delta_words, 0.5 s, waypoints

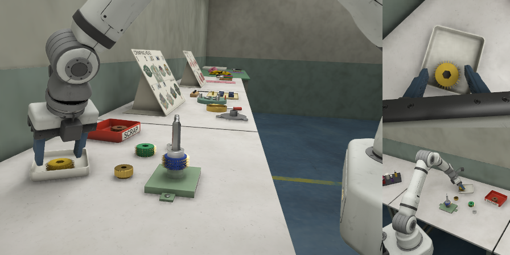R -260 212 554, -32 88 35, 74 0 67, 65. Camera 254, 1 25 97, 100 -4 0

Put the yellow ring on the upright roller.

R down 13
